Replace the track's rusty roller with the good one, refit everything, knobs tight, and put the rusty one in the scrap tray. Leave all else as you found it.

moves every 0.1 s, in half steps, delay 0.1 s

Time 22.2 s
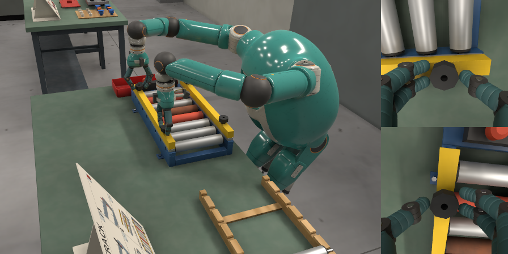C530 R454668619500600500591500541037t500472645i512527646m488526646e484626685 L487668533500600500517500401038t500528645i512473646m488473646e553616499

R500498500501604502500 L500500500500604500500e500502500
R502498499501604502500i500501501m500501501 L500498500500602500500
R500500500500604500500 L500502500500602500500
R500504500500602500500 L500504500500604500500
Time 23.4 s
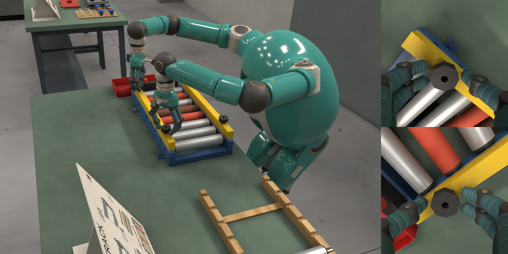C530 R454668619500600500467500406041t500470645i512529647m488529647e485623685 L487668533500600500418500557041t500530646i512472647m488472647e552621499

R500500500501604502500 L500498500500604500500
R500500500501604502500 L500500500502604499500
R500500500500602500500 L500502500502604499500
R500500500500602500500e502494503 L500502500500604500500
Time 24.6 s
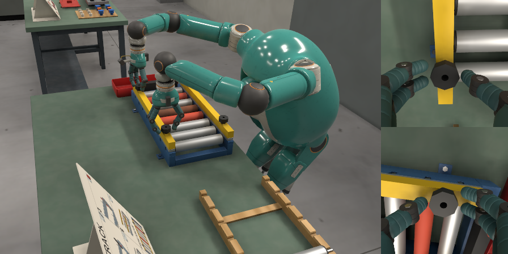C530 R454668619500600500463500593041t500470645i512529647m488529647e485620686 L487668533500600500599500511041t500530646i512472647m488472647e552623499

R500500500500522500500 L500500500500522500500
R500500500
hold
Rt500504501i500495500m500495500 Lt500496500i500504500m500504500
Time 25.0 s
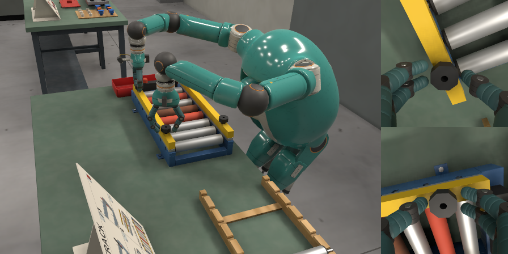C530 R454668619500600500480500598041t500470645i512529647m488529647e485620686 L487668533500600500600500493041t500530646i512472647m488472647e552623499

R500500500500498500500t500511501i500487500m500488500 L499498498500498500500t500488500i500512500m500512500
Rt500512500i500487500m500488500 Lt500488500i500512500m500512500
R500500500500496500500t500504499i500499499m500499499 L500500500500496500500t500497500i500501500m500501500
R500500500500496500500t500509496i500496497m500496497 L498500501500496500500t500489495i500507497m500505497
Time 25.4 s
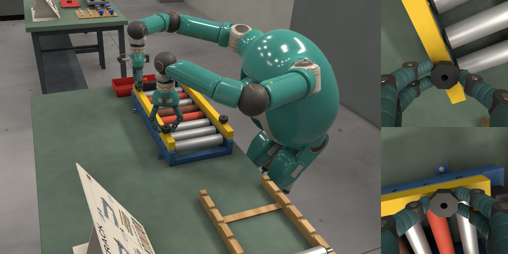C530 R454667619500600500478500598028t500476647i512521648m488521647e485620685 L487668533500600500600500495028t500524647i512478648m488479647e552623499

R500502500500494500500t500521491i500487494m500487494 L498502501500494500500t500477489i500516493m500515493
R499500503500484500500t500530485i500478491m500478491 L500500500500484500500t500470484i500523490m500521491
R499498503500450500500e501492502 L498498501500450500500t500471485
R499498503500414500500t500530485i500477491m500477491 L498498501500414500500t500470485i500524491m500521492
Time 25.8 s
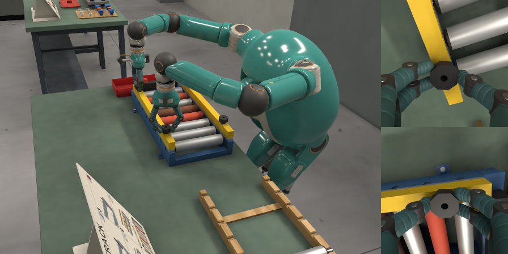C530 R455668618500600500461500592024t500478645i512519646m488520645e485620685 L487668533500600500599500513024t500522645i512479646m488481645e552624499

R499498503500398500500 L498498501498398501500
R499498503500396500500 L497498499498396501500e503486501
R499498503500398500500 L497498499500396500500
R499498503500396500500 L497498499500394500500
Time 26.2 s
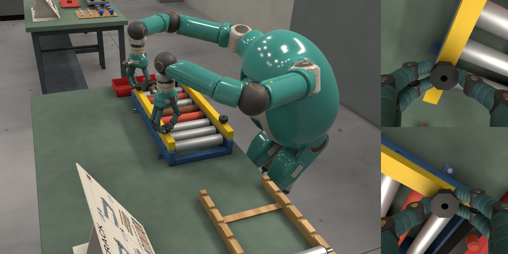C530 R455668618500600500412500548024t500478645i512519646m488520646e485621686 L487668533500600500570500572024t500522645i512479646m488481645e552623499

R499498503500394500500 L497498499500394500500
R499498503500394500500 L497498499498396501500
R499498503500396500500 L499498498498396501500
R498498501502396499500e500500500 L499498498500394500500
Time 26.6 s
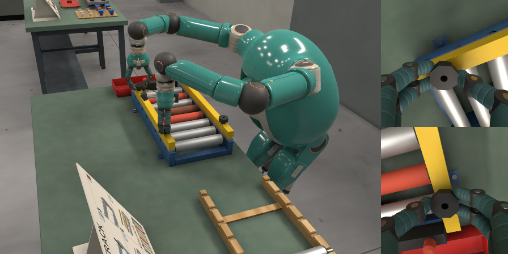C530 R455668619499600499407499463024t500478645i512519646m488520646e485623686 L487668534500600500489500599024t500521645i512479646m488481646e552622499

R498498501502396499500 L498498497500396500500
R498498501500396500500 L498498497500396500500e500492500
R498498501500396500500e500500500 L499498498498394501500
R498498501500396500500 L499498498498394501500
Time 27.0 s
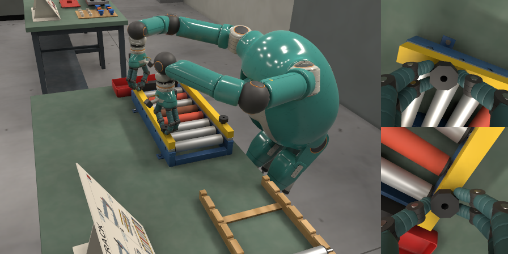C530 R455668619500600499451499413024t500478645i512519646m488520646e485623686 L487668534500600500429500570024t500521645i512479646m488481646e552621499

R498498501500396500500 L501498497500396500500
R498498501500398500500 L501498497500396500500
R498498501502396499500 L501498497499394498500
R500498500502398499500e500496496 L501498497500396500500
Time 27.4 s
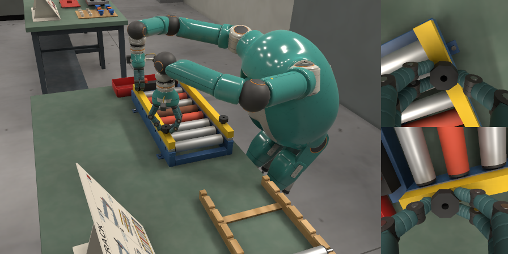C530 R454668619500600500536499407024t500478645i512519646m488520646e484624685 L487668534500600500401500489024t500521645i512479646m488481646e552619499

R500498500500398500500 L501498497500396500500
R500498500500396500500 L502498499500396500500
R500498500501396502500 L502498499497396499500
R500498500501396502500 L502498499499396498500
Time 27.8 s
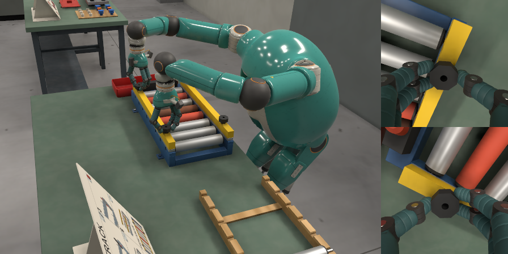C530 R454668619500600500591500459024t500478645i512519646m488520646e484625685 L487668533500600500437500423024t500521645i512479646m488481646e552618499

R501498502500396500500 L502498499500396500500
R501498502500396500500e500496500 L502498499498396501500
R501498502500398500500 L503498501498396501500e503484501
R501498502500398500500 L501498502500396500500
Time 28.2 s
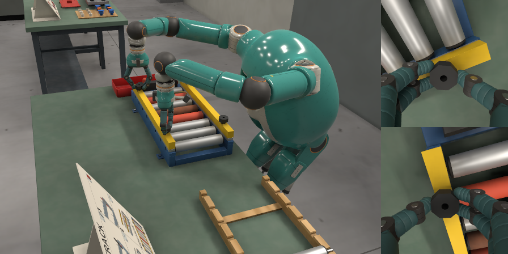C530 R454668619500600500597500526024t500478645i512519646m488520646e484625685 L487668533500600500500500400024t500521645i512479646m488481646e553618499

R501498502500396500500 L501498502500398500500
R501498502498404501500 L501498502500404500500i500525490
R501498502498440501500 L501498502500440500500
R501498502500478500500
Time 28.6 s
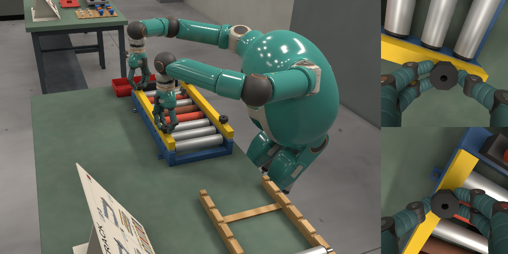C530 R454668618500600500556500583024t500478645i512519646m488520646e484626685 L487668533500600500566501425024t500521645i512479646m488481646e553615499

hold
hold
Rt500516494i500488496m500488496 Lt500484494i500513496m500511497
R499498503500504500500t500500501i500499500m500499500 L500498500499502498500t500499500i500501500m500501500
R499498503500510500500t500499500i500501500m500501500 L500498500499508498500t500501500i500499500m500499500
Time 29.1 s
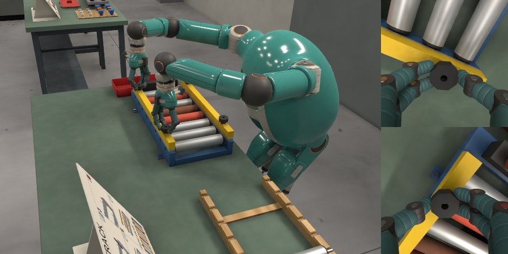C530 R454667619500600500553500585026t500477645i512520646m488520646e484626685 L487668533500600500568500427026t500522645i512478647m488480646e553615499

R501498502500520500500t500498500i500503500m500503500 L501500502498518501500t500502500i500498500m500497500
R500500500500552500500t500498499i500504500m500504500e502492503 L501500502500552500500t500503500i500497500m500496500
R500500500500586500500t500496499i500507500m500505500 L500500500500586500500t500505500i500494500m500494500
R500500500500602500500t500495500i500506500m500505500 L500500500500600500500t500505500i500495500m500494500
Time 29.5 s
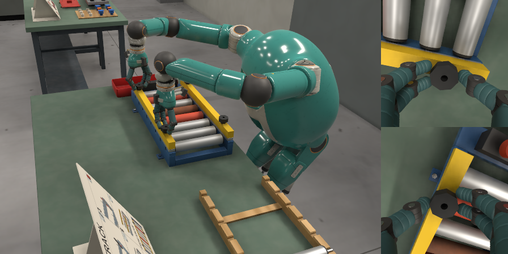C530 R454667619500600500575500567033t500474645i512523646m488524646e484626685 L487668533500600500545500411033t500526645i512476647m488477646e553615499

R500500500500604500500 L500500500500602500500m500496500
R500500500500602500500t500499500 L500500500502602499500t500501500
R500500500500602500500e501492502 L500500500502604499500
R500500500500602500500t500501500 L500500500500604500500
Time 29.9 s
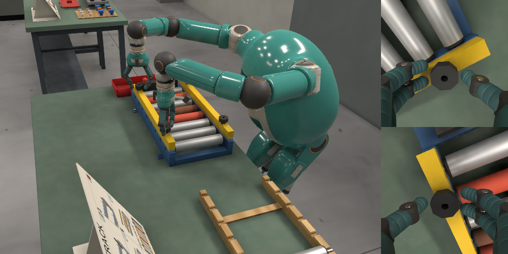C530 R454667619500600500599500486041t500470645i512528646m488528646e484625685 L487668533500600500461500408041t500530645i512471647m488472646e553618499

R500498500501604502500 L500500500500604500500
R500500500500604500500 L500500500500602500500
R500500500500604500500e500494500 L499500498501604502500
R500500500500602500500 L500500500501604502500e502498499
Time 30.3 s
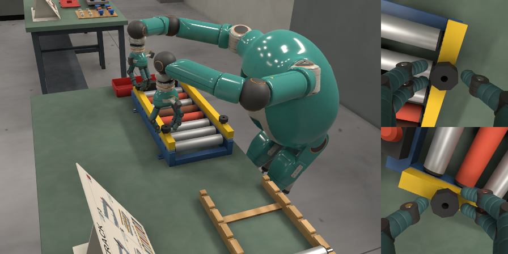C530 R454667619500600500560500420040t500471645i512528646m488528646e485624685 L487668533500600500407500463041t500530645i512471647m488472646e552620499

R500500500500602500500 L500500500500604500500
R500500500500604500500 L498498501500604500500
R500504500500602500500 L500504500502602499500
R499498498500602500500 L500498500500602500500
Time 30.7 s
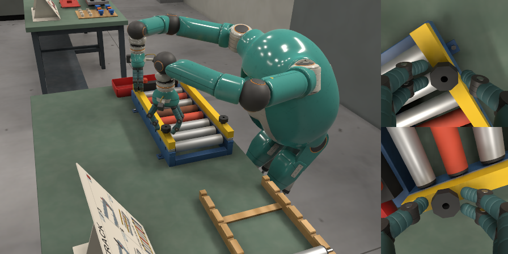C530 R454667619500600500496500400040t500471645i512528646m488528646e485623685 L487668533500600500405500530041t500530645i512471647m488472646e552620499

R500498500500602500500 L502500499500602500500
R501500502500604500500e500490500 L501500502500604500500
R501500502500604500500 L500500500500604500500
R500500500500602500500 L500498500500604500500
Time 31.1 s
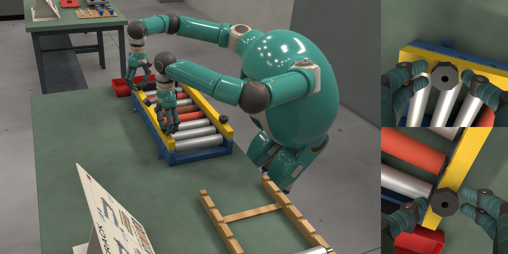C530 R455668619500600500421500439040t500471645i512528646m488528646e485622686 L487668533500600500462500592041t500530645i512471647m488472646e552622499

R500498500500602500500 L500498500502602499500e500498500
R500500500500604500500 L500502500502602499500
R500500500501604502500e502494503 L500500500500604500500
R500498500501604502500 L500498500501604502500
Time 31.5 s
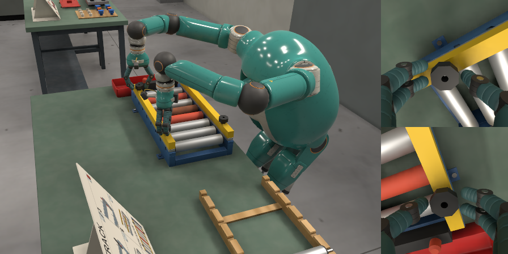C530 R454667619500600500401500512040t500471645i512528646m488528646e485622686 L487668533500600500537500593041t500530645i512471647m488472646e552622499

R500500500500604500500 L500500500500604500500
R500500500500602500500e502492499 L499500498500602500500
R500500500500602500500 L498500501502602499500
R500500500498602501500 L500500500502602499500
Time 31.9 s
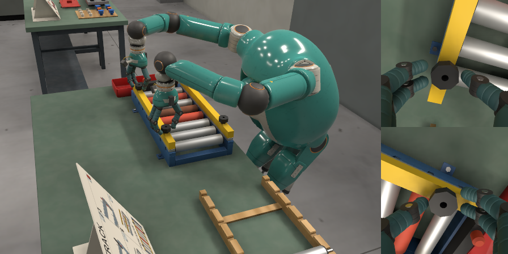C530 R454666619500600500438500578040t500471645i512528646m488528646e485620685 L487667533500600500592500540041t500530645i512471647m488472646e552622499

R500506500500596500500 L502506499500596500500
R499498498500560500500 L500498500501562502500
R500498500500522500500 L500498500500522500500
L500500500
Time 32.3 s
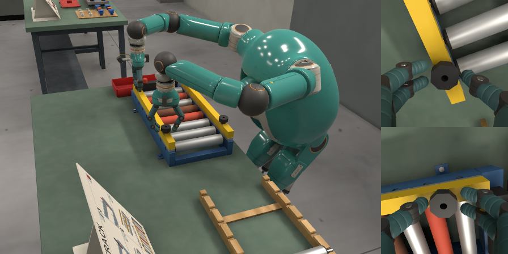C530 R454667619500600500479500598040t500471645i512528646m488528646e485620686 L487668533500600500600500494041t500530645i512471647m488472646e552623499

R500500500
Rt500503500i500496500m500497500 Lt500496500i500505500m500504500
R500500500500498500500t500511500i500489500m500489500 Lt500488500i500512500m500511500
R500500500500496500500t500511500i500489500 L500500500500498500500t500488500i500512500m500511500
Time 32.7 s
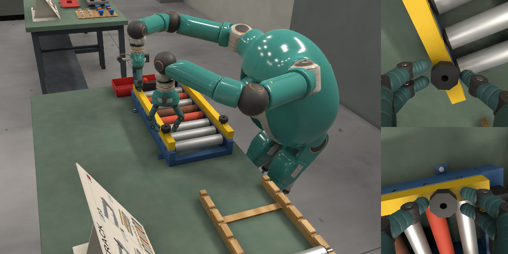C530 R454667619500600500479500598033t500474645i512524646m488525646e485620686 L487668533500600500600500495032t500525646i512476647m488476646e552623499

Rt500502500i500490500m500489500 L500500500500496500500t500495500i500504500m500504500
R501502502500496500500t500507497i500497498m500497498 L498500501500496500500t500490496i500508497m500505498
R500502500500492500500t500520492i500489495m500489495 L498500501500494500500t500478489i500517492m500514494
R500502500500484500500t500531485i500481491m500481491e500494500 L500500500500484500500t500470484i500523489m500520491
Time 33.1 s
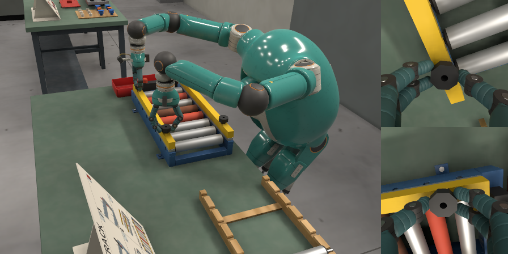C530 R454667619500600500476500597027t500476646i512520646m488520646e485620686 L487668533500600500600500497027t500523646i512479647m488480646e552623499

R500500500500450500500m500480492 L500498500500450500500i500522490
R499498503500416500500t500531485i500478491m500478491 L498498501498414501500t500469485i500525490m500521492
R499498503500400500500 L497498499498398501500t500470485
R499498503500398500500 L497498499500396500500e503486501
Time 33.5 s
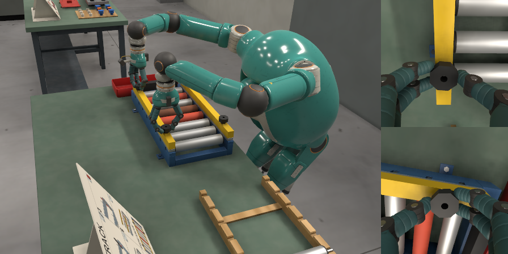C530 R455667618500600500436500577024t500478645i512519646m488520645e485621686 L487668533500600500591500542024t500521645i512479646m488481645e552624499

R499498503500398500500 L497498499500398500500
R499498503500396500500 L497498499498396501500
R499498503500396500500 L499498498498396501500
R499498503500396500500e499498498 L499498498500396500500
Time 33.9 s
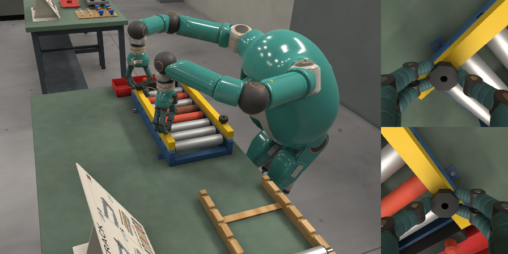C530 R455667619500600500401500510024t500478645i512519646m488520645e485622686 L487668534500600500536500593024t500521645i512479646m488481646e552622499

R499498503500396500500 L499498498500394500500
R498498501500396500500 L499498498498396501500
R498498501500398500500 L499498498498398501500
R498498501500398500500 L499498498500396500500
